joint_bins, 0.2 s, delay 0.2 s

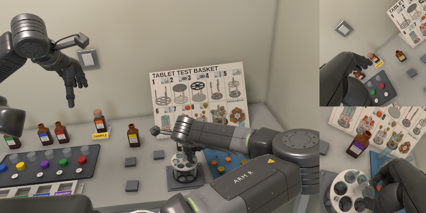R joints 105 66 -114 117 51 -66 78, 481 -327 98, 1 -1 -100, 96 -29 2, 13, tips 15 28 125, 15 68 126, 6 44 68, -10 41 60, -21 40 55. L joints 112 11 -64 92 73 -112 74, 438 -12 407, 0 0 -100, -100 0 0, 96, tips 15 12 123, 21 -106 124, 4 -106 125, -13 -107 122, -28 -104 102. Torso joints 304. Base. Camera -198 -300 721, 85 8 -51, 2 -99 -11

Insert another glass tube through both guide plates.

128 128 128 128 128 128 128 48 128 128 128 128 128 128 128 128 129 128 127 131 128 127 130 128 128 128 128 128 128 128 255 128 128 128 128 128 128 128 128 128 128 128 128 128 128 128 128 128 128 128
